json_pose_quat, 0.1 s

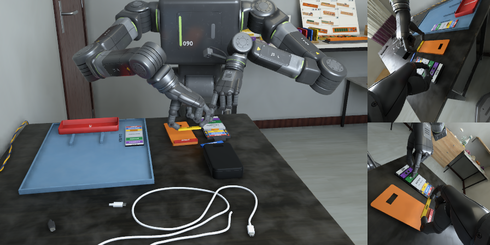R 532 -18 784, 0 0 -100, -25 97 0, 34, tips 18 15 113, 17 83 113, 6 45 63, -10 43 56, -22 42 51. L 365 78 769, -3 -1 -100, -93 37 2, 0, tips 33 -77 94, 29 -111 121, 6 -41 64, -10 -37 59, -22 -37 55. Base. Camera 1502 32 1161, -94 -6 -35, -6 100 -1
{"right": {"position": [0.532, -0.018, 0.784], "rotation": [0.001, 0.128, -0.992, -0.001], "gripper": 0.034, "thumb": [0.018, 0.015, 0.113], "index": [0.017, 0.083, 0.113], "middle": [0.006, 0.045, 0.063], "ring": [-0.010, 0.043, 0.056], "little": [-0.022, 0.042, 0.051]}, "left": {"position": [0.365, 0.078, 0.769], "rotation": [0.012, 0.560, -0.828, -0.004], "gripper": 0.000, "thumb": [0.033, -0.077, 0.094], "index": [0.029, -0.111, 0.121], "middle": [0.006, -0.041, 0.064], "ring": [-0.010, -0.037, 0.059], "little": [-0.022, -0.037, 0.055]}, "base": [0.000, 0.000, 0.000]}

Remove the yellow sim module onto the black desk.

{"right": {"position": [0.541, -0.034, 0.771], "rotation": [0.002, 0.133, -0.991, 0.000], "gripper": 0.019, "thumb": [0.021, 0.051, 0.097], "index": [0.022, 0.044, 0.094], "ring": [-0.010, 0.043, 0.057], "little": [-0.022, 0.042, 0.050]}, "left": {"position": [0.359, 0.081, 0.754], "rotation": [0.030, 0.558, -0.828, -0.045], "thumb": [0.033, -0.078, 0.094], "index": [0.027, -0.088, 0.127], "middle": [0.006, -0.040, 0.065], "little": [-0.022, -0.038, 0.055]}}
